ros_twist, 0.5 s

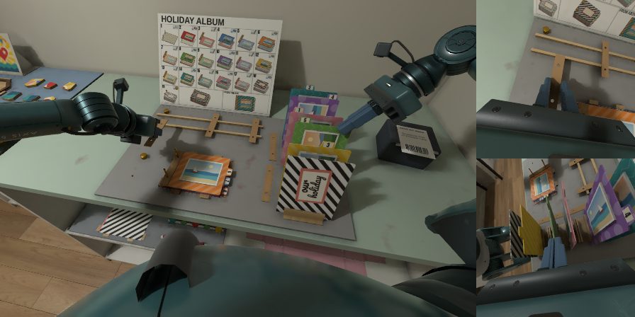R 393 -335 169, 10 66 -75, 88 -41 -24, 1. L 605 104 72, 58 -27 -77, -42 -91 0, 20. Base. Head -14 49. Camera 105 -19 470, 64 -16 -75, -25 -97 0

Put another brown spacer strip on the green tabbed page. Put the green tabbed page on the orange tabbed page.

right_twist: {linear: {x: 0.015, y: -0.001, z: 0.054}, angular: {x: 0.00, y: 0.00, z: 0.00}}
right_gripper: {position: 0.000}
left_twist: {linear: {x: -0.043, y: 0.017, z: 0.033}, angular: {x: 0.00, y: 0.00, z: 0.00}}
left_gripper: {position: 0.000}
cmd_vel: {linear: {x: 0.000, y: 0.000}, angular: {z: 0.000}}
head: {pan: 0.00, tilt: 0.00}
